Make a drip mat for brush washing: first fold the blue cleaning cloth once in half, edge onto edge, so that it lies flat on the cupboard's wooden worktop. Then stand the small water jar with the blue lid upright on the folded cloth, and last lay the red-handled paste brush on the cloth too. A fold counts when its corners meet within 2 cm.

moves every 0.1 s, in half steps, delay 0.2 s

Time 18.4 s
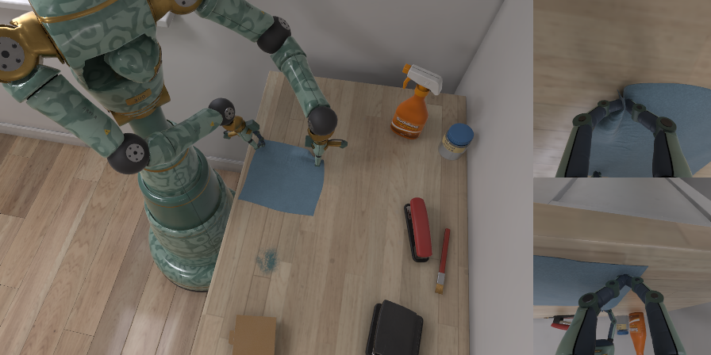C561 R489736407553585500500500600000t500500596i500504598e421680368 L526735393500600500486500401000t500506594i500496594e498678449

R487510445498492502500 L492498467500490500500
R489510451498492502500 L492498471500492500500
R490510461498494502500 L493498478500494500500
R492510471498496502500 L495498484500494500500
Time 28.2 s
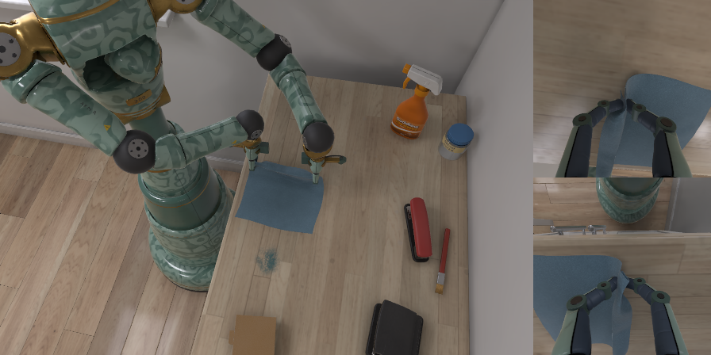C561 R484728388500600501517499599000t500493594i500503594e429668360 L523727377503600499486499401000t500506594i500496594e498680436

R486478461500506500500 L488478461498512496500
R491486477 L491486477
L494494494500502500500
hold
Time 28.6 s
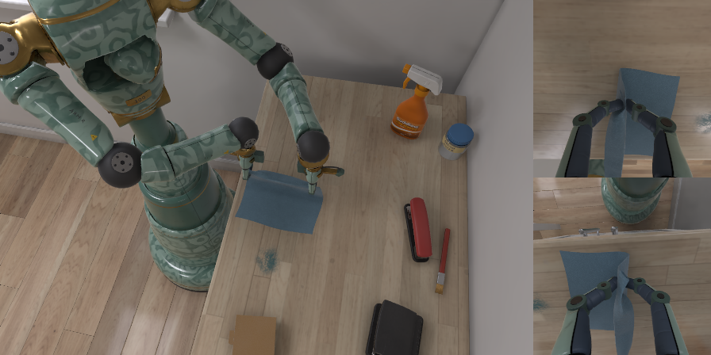C561 R482721378500600501521499598000t500493594i500503594e425665352 L521721366507600498475499403000t500506594i500496594e499679428

hold
hold
hold
R491510481498502500500 L493512482500504498500
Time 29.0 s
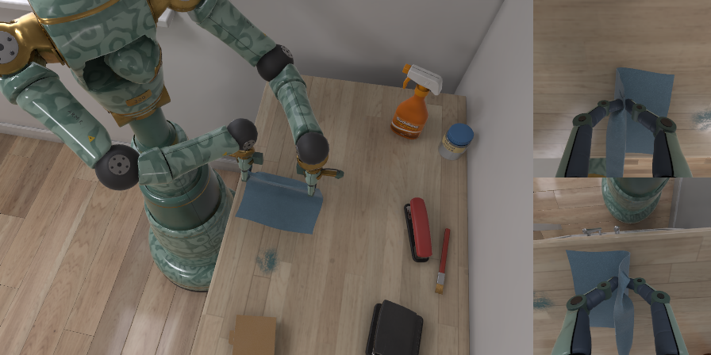C561 R482721377500600501521499598000t500493594i500503594e425665351 L521720365507600497474499404000t500506594i500496594e499678427

R486524463 L488524465500510498500
R486532455500504500500 L486534457498512496500
R486538457500504500500 L488538461498510496500
R488538467 L490538471500510498500
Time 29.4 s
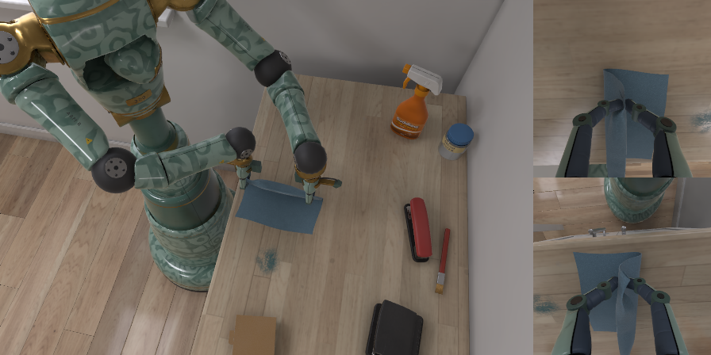C561 R480724372500600500522500597000t500493594i500503594e423665350 L520724360507600497469500405000t500506594i500496594e497679423

R491536475498502500500 L491534479500510498500
R493528484 L493528486
R495522490500502500500 L495522490500504498500
R494512496 L496510496
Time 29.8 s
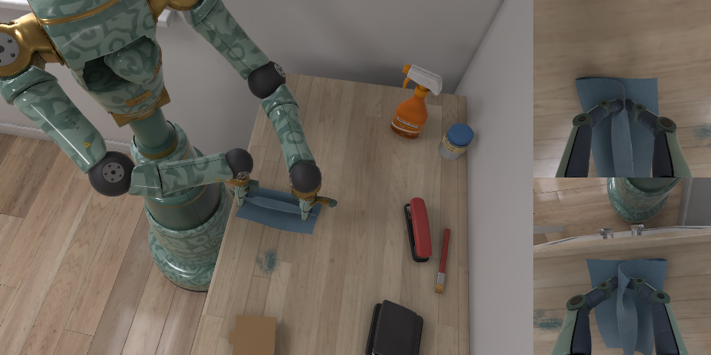C561 R479733365500600499525501597000t500493594i500503594e421668350 L518732354509600496462500407000t500506594i500496594e494680416

R496502500
hold
hold
hold
Rt500510495i500485491 Lt500490495i500515492
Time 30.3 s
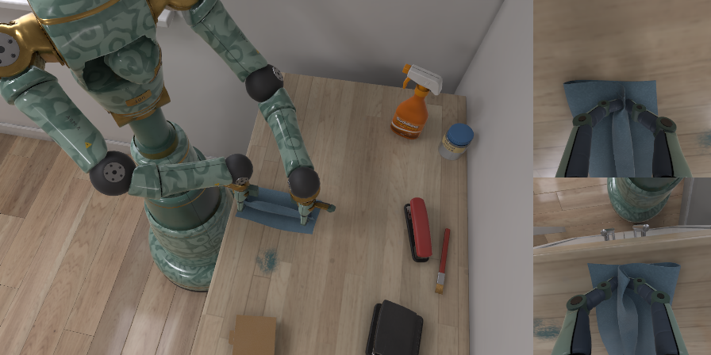C561 R478735364500600500525500597000t500493594i500503594e421669351 L518735353510599496461500408000t500506594i500496594e493680414

Rt500501500i500499499 Lt500500499i500501500
Rt500493502i500510502 Lt500507502i500491503
Rt500492502i500512503 Lt500508502i500489503
Rt500492502i500512503 L496498500t500508502i500489503
Rt500497501i500506502 Lt500504501i500494501
Ri500502500 Lt500501500i500498500
L498498502
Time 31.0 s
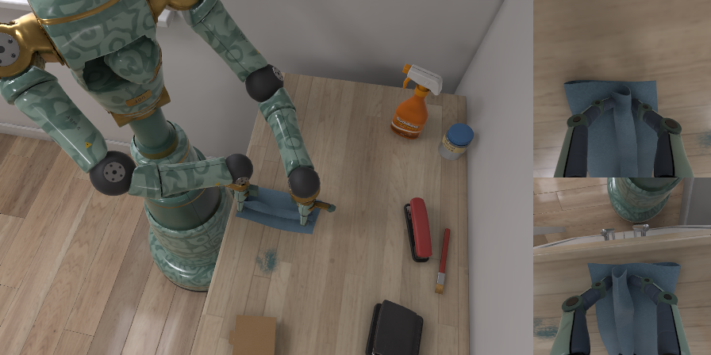C561 R478735364500600500525500597016t500486596i500513597e421669351 L518735353510599496461500408015t500514596i500488597e493680414

R498498502 L498498504
R498498506 L500498506
R498498506 L502498508
R498498506 L500498508
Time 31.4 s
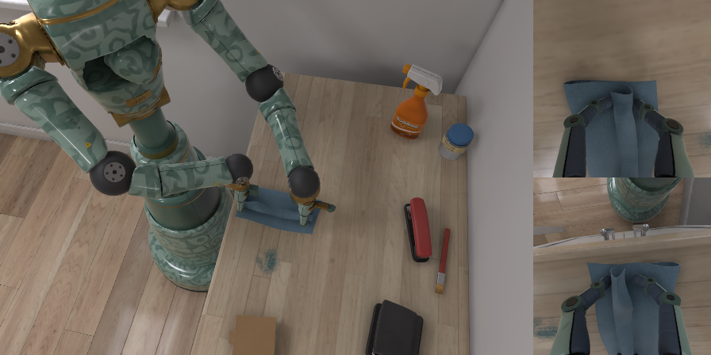C561 R478735364500600500525500597018t500485597i500514597e421669351 L518735353510599496461500408018t500515596i500486597e493680414

R498498506 L500496508
L498496504
R495496490 L494496492
R491494477 L491494477
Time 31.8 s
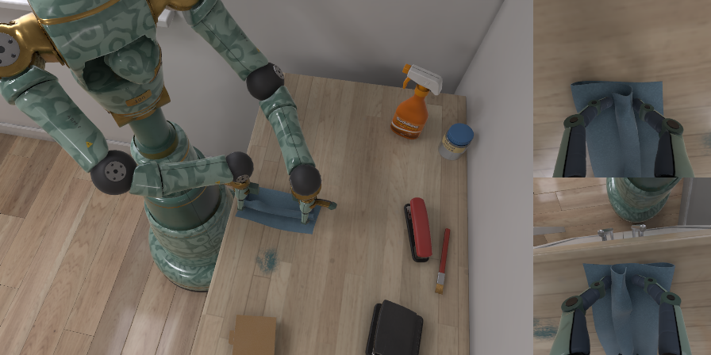C561 R479735365500600500525500597018t500485597i500515597e421669351 L519735355510599496461500408018t500515596i500486597e493680415

R486494471 L490494469
R484496471 L492496469
R485498475 L494498472
R485500479 L493500476
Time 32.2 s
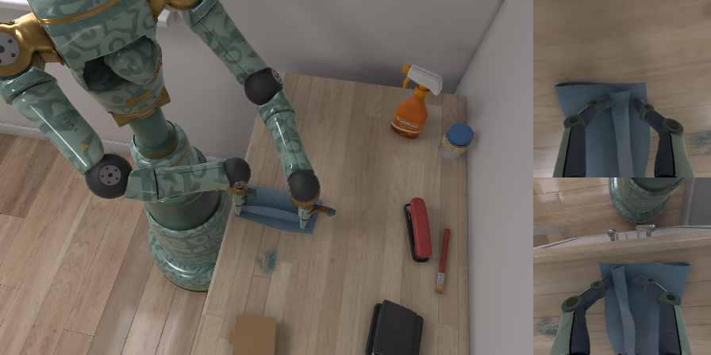C561 R477734360500600500525500597018t500485597i500515597e419669349 L518734350510599496461500408018t500515596i500486597e492679411

R485504481e493494488 L495504478
R485506485 L497504480
R487504485 L497502484
R489500485 L495500486
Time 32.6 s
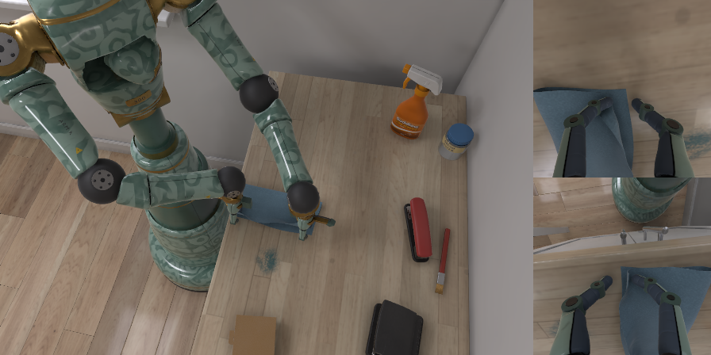C561 R474735355500600500525500597018t500485597i500515597e417668346 L517735344509599496461500408018t500515596i500486597e490676404

R491498487 L495498488
R493498490 L495498490
hold
R498496498 L496496500
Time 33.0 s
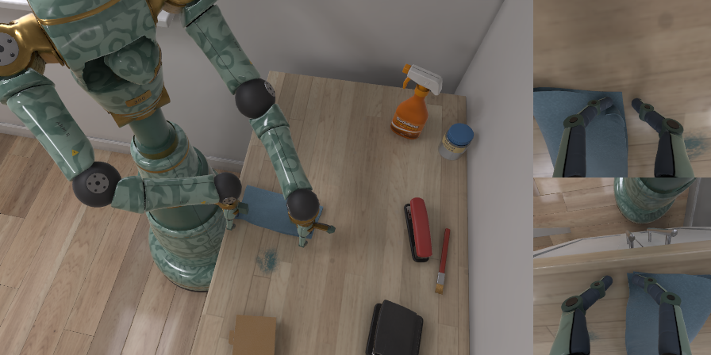C561 R472735352500600500525500597018t500485597i500515597e415668344 L517735340510599496461500408018t500515596i500486597e488674398

R498484500 L496484502
R496468500t500494500i500506500 L496468502t500506500i500494500
R496456500t500484500i500516500 L498456504t500516500i500484500
R496452500 L498450502
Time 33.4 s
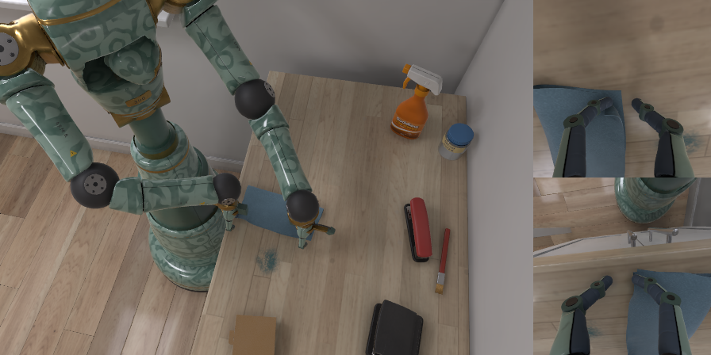C561 R472733352500600500525500597019t500485597i500515597e414667343 L517733339510599496461500408019t500515596i500485597e488673397

R498454500 L498452500e516490507
R498462500 L496460500e514488505
R498478502 L498476502
hold
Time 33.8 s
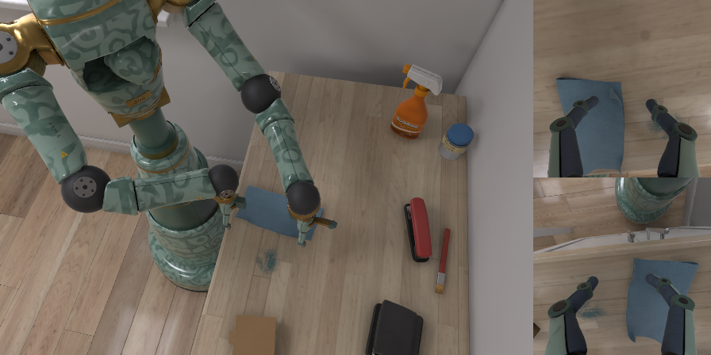C561 R472724351500600500525500597048t500470597i500529597e413663340 L517724339510599496461500408048t500530596i500471597e491673400

hold
R496498500
L496498502
hold
hold
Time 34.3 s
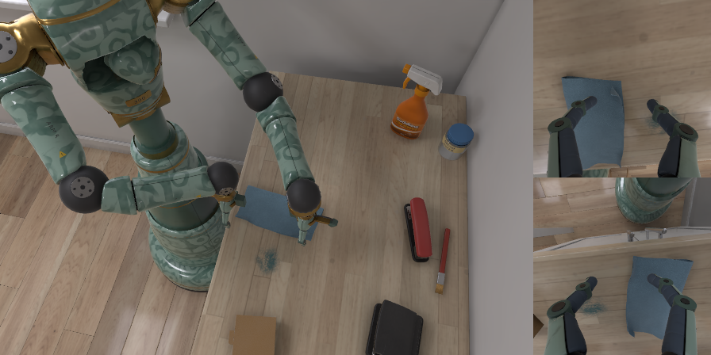C561 R472722351500600500525500597050t500469597i500530597e413662339 L517722339510599496461500408050t500531596i500470597e492672401

R484474497498508498500 L490512507486500491500
R468448490498518496500 L481524511475500485500
R449434483498524496500 L479528511475498485500
R431432478496526494500 L484532507479498487500
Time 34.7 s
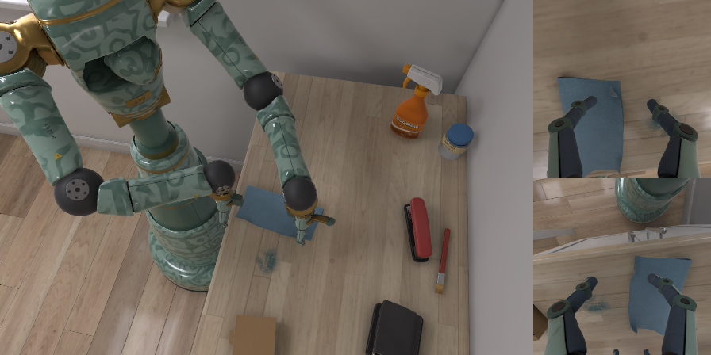C561 R470718350501600499529501596050t500469597i500530597e411661337 L516724340514599490461496408050t500531596i500470597e492674404

R415442473496528494500 L488530501486500491500
R407456473496530494500 L494524498
R403468473496530494500 L499514486
R401476473496528496500 L499504474
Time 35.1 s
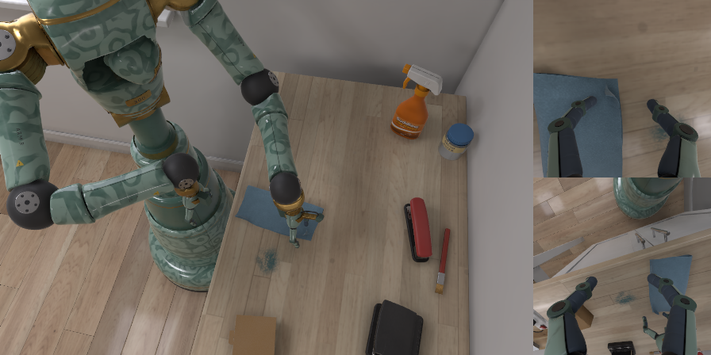C561 R455706345504600496548501588050t500469597i500530597e396656329 L513731340521595477461487409050t500531596i500470597e490681412

R399478472496528496500e394474496 L499500474
R399478474496528494500e394470506 L501502478
R403480475496528494500e395470516 L501506486
R409480475496526496500 L501508490
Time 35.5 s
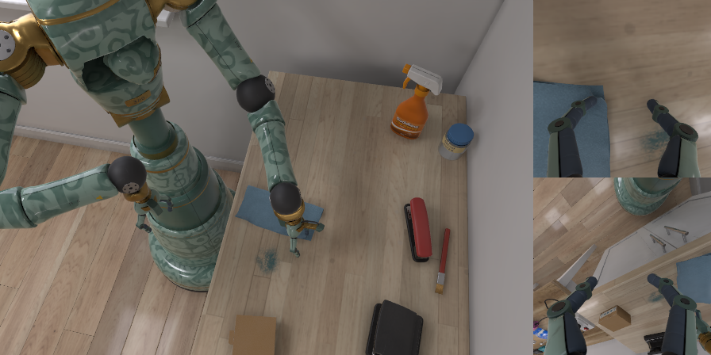C561 R434700339507599492566501575050t500469597i500530597e373652326 L513733335521595478461487409050t500531596i500470597e488679406

R419482480496524496500 L498508494
R429484482496522496500 L500506498
R441486485498518498500 L500504502
R455488489498512498500
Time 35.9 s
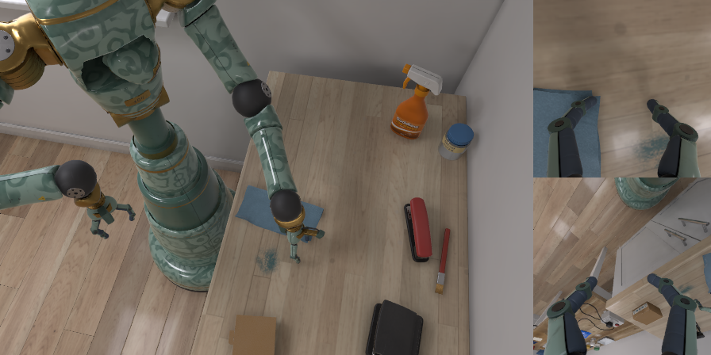C561 R415696333509599487579500561050t500469597i500530597e351645331 L513735333522595478461487409050t500531596i500469597e486677402

R476494495498506498500
L500500504i500501501
L500486504
L500470504
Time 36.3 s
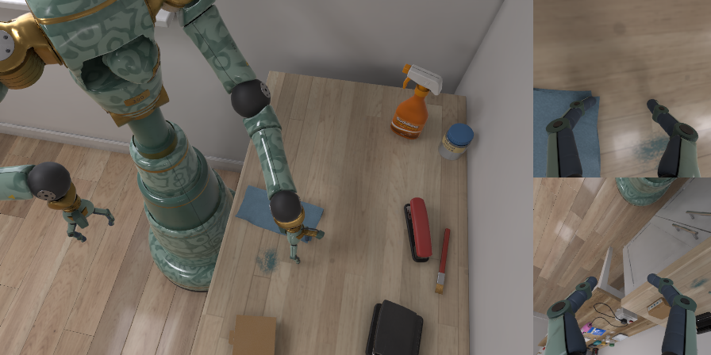C561 R407695331510598485584499555050t500469597i500530597e340640336 L513735333522595478461488409051t500531596i500469596e486677401

R500498504 L500456504
L500450504
L500452504
R500498502 L500460502
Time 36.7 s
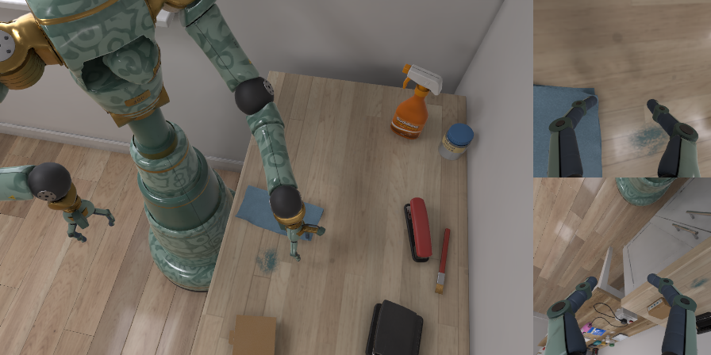C561 R407695331510598485584500555050t500469597i500530597e340640336 L513728333522595478461487409050t500531596i500470597e488677403

L502476502
hold
hold
hold
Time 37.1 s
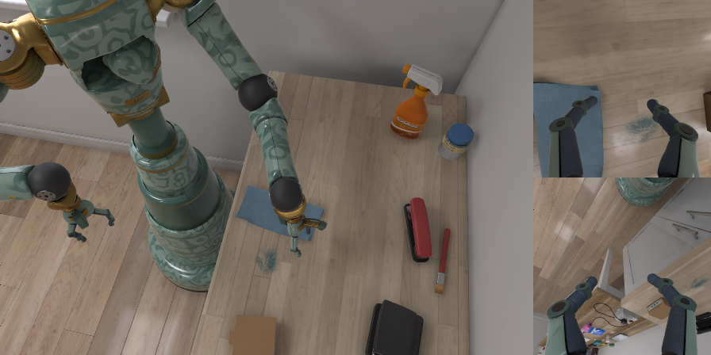C561 R407695331510598486584500555050t500469597i500530597e340640336 L514721333522595478461487409050t500531596i500470597e490677404

hold
hold
R502498506 L500500504
hold
R502500504
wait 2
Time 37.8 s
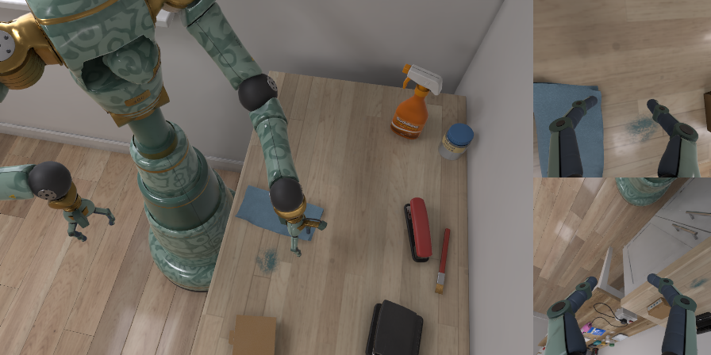C561 R407695331510598485584500555050t500469597i500530597e340641336 L514722333522595478461487409050t500531596i500470597e490677404

L521480513496500494500t500507500i500493500
L545460522495502486500t500516500i500481500e531492526
L564448530493504478500t500515501e540486534
L576444532491504473500t500512500
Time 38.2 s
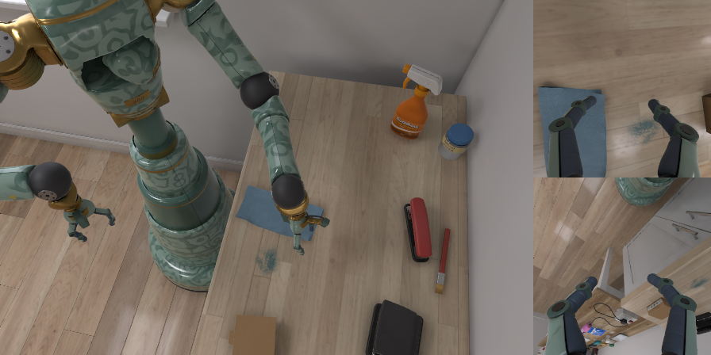C561 R407695331510598486584499555050t500469597i500530597e341641336 L517719334525594476461487409056t500534597i500467597e491677406

L584444533491504473500i500496499
R500498502 L588448531491504473500
L591454529491504473500
L593460527491504473500
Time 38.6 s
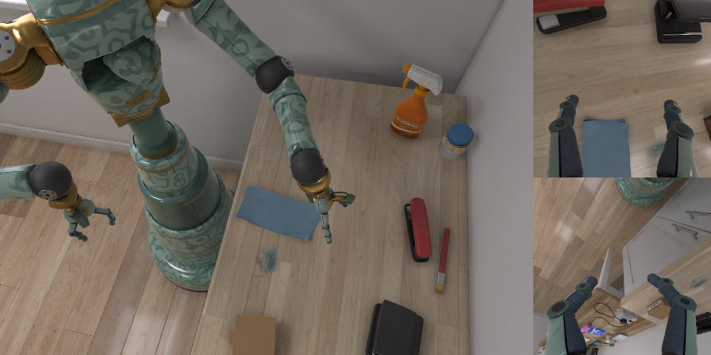C561 R407695331510598485584500555050t500469597i500530597e341641336 L534707340541586470456490411083t500549597i500451597e499674414

L597464525491504473500e525474517
L597468523491504473500e523472511
L595470523491504473500
L593472521489504473500
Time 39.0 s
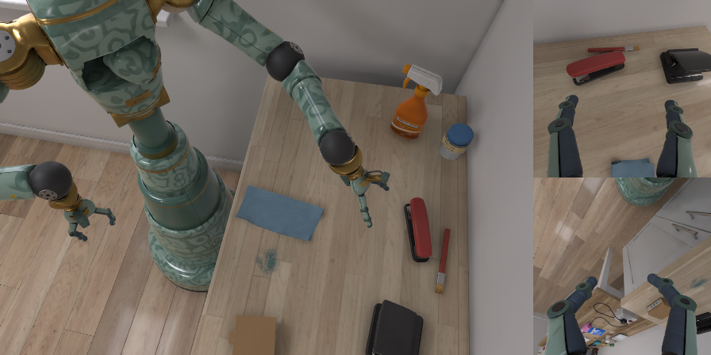C561 R407695331510598485584500555050t500469597i500530597e341641336 L555699345556574463451494413083t500549597i500451597e505669419

L585476521491502475500
L575478518493502480500
L561482513495502484500
L547486511495502486500
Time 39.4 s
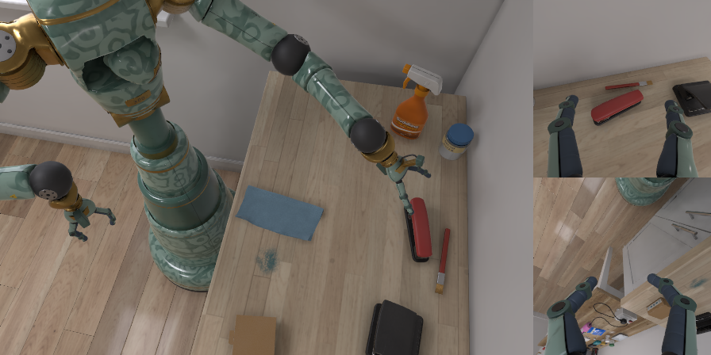C561 R407695331510598485584500555050t500469597i500530597e341641336 L575693349568560458448498414083t500549597i500451597e508664419

L526490507
hold
hold
hold
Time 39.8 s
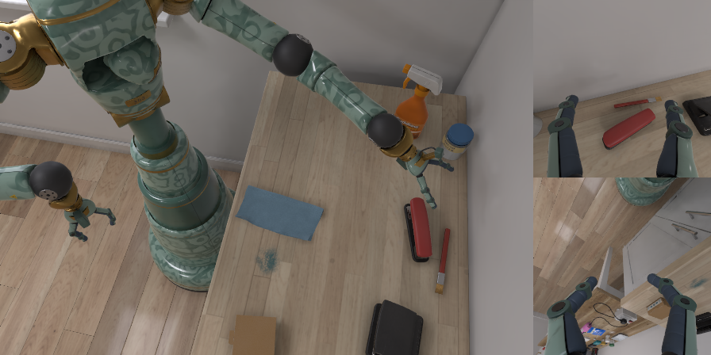C561 R407695331510598485584500555050t500469597i500530597e341641336 L584691351572553455447499415083t500549597i500451597e509661416

hold
hold
L496498502
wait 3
R498500502 L496496504
R498504502
R498506502e504510498 Le502502500
R500510502e502518498 Le504506500
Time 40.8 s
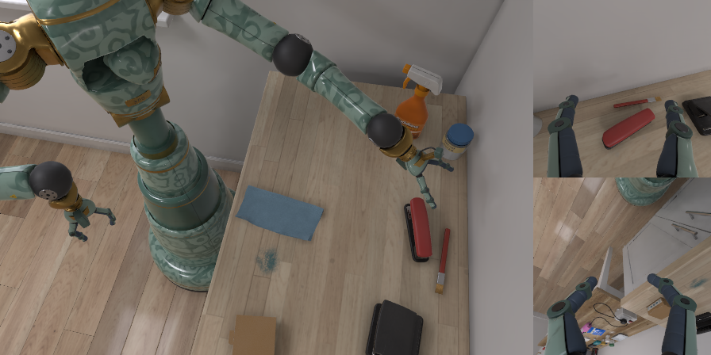C561 R407695331510598485584500555050t500469597i500530597e341641336 L584691351572553455447499415083t500549597i500451597e509661416

R500512502e502520498 Le504510500
R500514502e502520498 L498496502e504510500
R498518502e502524498 Le504512500
R498520502e502528500 Le504516500
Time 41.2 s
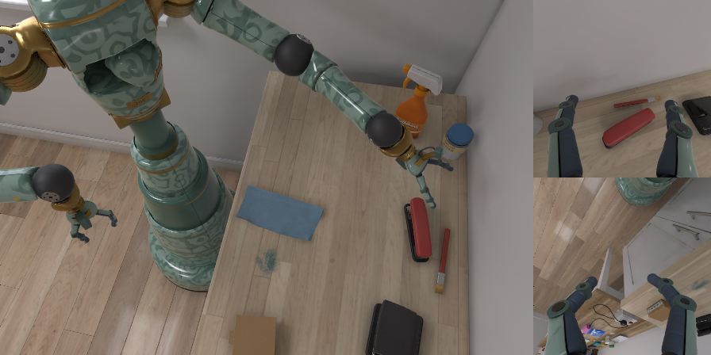C561 R407697331510598485584500555050t500469597i500530597e341644336 L584691351572553455447499415083t500549597i500451597e510662417

R498522502e502530498 L498496502e506518502
R498526502e502532498 Le506520502
R498528502e502534498 Le506520500
R498530502e502536498 Le506522500
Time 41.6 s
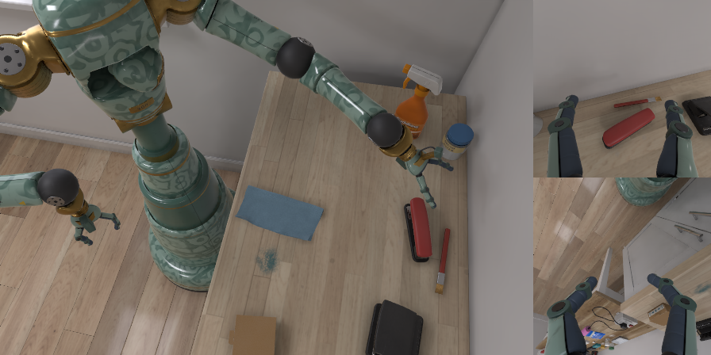C561 R407702331510598486584500555050t500469597i500530597e340649336 L584691351572553455447499415083t500549597i500451597e511666418

R498532502e502538498 Le508524500
R500534502e502542498 L498496502e508524500
R500536502e502542498 Le508524498
R498538502e502544498 Le506526498
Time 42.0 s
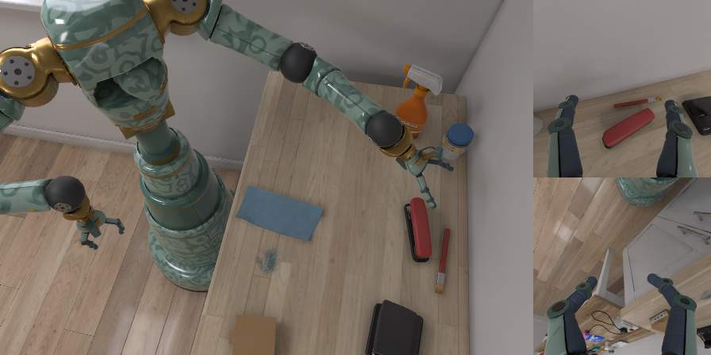C561 R407709331510598485584500555050t500469597i500530597e340657337 L584691351572553455447499415083t500549597i500451597e513671419

R498540502e502546498 Le508528496
R498542502e502548496 Le508528496
R500542500e502548496 Le508528496
R498542502e502548498 Le506528494
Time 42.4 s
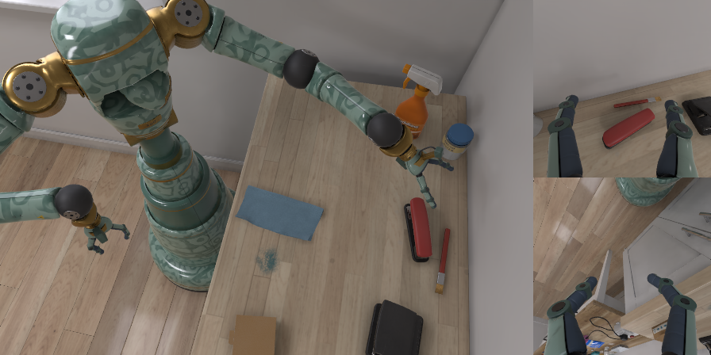C561 R407718331510598486584500555050t500469597i500530597e340666336 L584691351572554455447499415083t500549597i500451597e514677420

R498544502e502548498 Le506526492
R498546502e504548498 Le506526492
R498546502e504548496 Le506526492
R498544502e502548496 Le507526490
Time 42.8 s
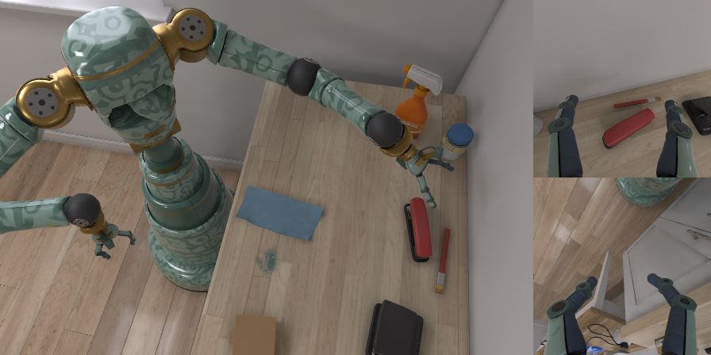C561 R407727331510598485584500555050t500469597i500530597e340676336 L584690351572553455447499415083t500549597i500451597e516683420

R500544500e502550496 Le507526488
R500546502e504550496 Le505526488
R498546502e502548496 Le505524488
R498544502e502548498 Le505524486
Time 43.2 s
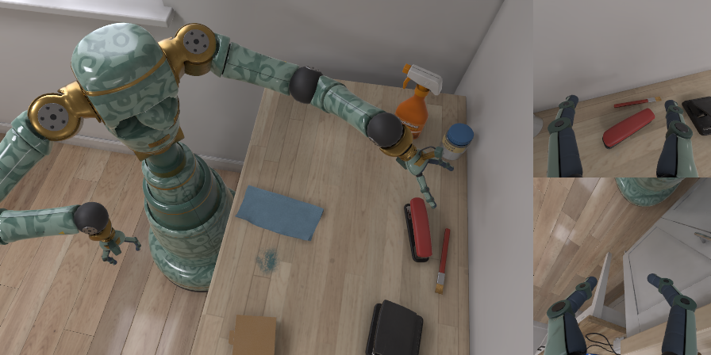C561 R407738331510598485584500555050t500469597i500530597e340687336 L584690351572553455447499415083t500549597i500451597e518689419

R498542502e502546496 Le505524486
R498542502e502546496 Le505524486
R500540500e502548496 Le505524484
R500540502e504548496 Le505522484
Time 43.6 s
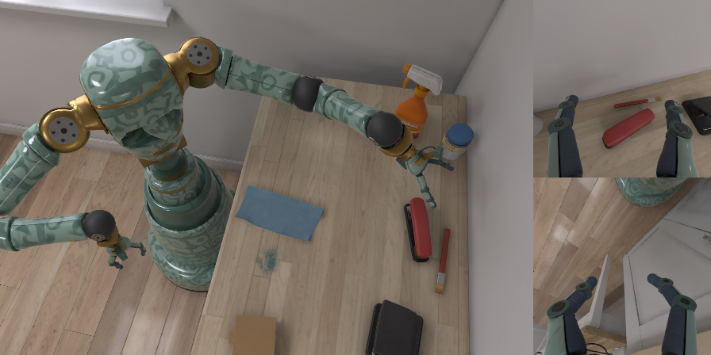C561 R407748331510598485584500555050t500469597i500530597e340697336 L584690351572553455447500415083t500549597i500451597e519695417

R498538502e502546496 Le503522484
R498536502e502544496 L498498502e503522484
R498534502e502542496 Le503518484
R500532500e504540498 Le501516486
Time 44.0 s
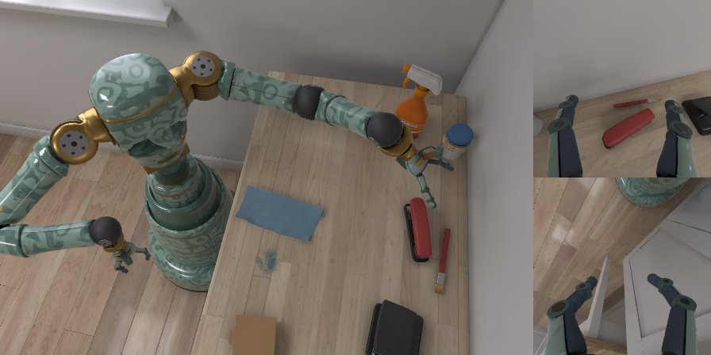C561 R407757331510598485584500555050t500469597i500530597e340707335 L584690351572554455447499415083t500549597i500451597e520700414

R500530500e504540498 Le501514486
R498528500e502538500 L498500502e501514488
R498528500502500502500e504534498 Le501512488
R498526502e504528496 Le501510488
